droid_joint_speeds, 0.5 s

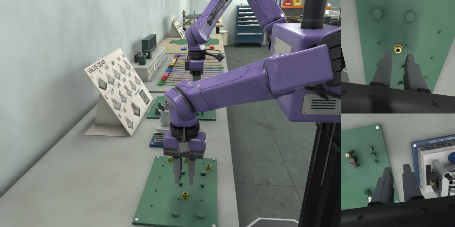R joints 155 20 30 124 -24 -58 67, 401 -134 142, 1 1 -100, 3 100 1, 20. L joints 151 66 15 121 -57 -78 -38, 419 343 64, 0 0 -100, 99 -14 0, 24. Torso joints 700. Base. Camera 379 941 496, 11 -91 -39, -99 -11 -3

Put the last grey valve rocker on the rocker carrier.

[0.16, 0.39, -0.65, 0.28, -0.54, 0.22, -0.27, 0.79, 0.00, 0.00, 0.00, 0.00, 0.00, 0.00, 0.00, 0.74, 0.001, 0.000, 0.000, 0.000]
